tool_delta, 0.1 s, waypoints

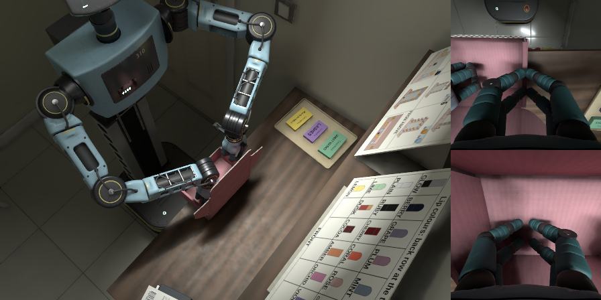R -74 1295 487, 0 100 0, 65 0 76, 8, tips 19 -12 129, 19 12 129, -19 12 129, -19 -12 129. L 17 1212 617, 0 100 0, 66 0 75, 0, tips 19 6 132, 19 -7 132, -19 -6 132, -19 7 132. Base. Camera 2151, -1 89 46, 100 1 0

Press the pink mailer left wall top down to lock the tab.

R500498510500500500506t500497502i500503501m500503501r500496502 L496500516500500500500t500495498i500506497m500507497r500497498 B500500500
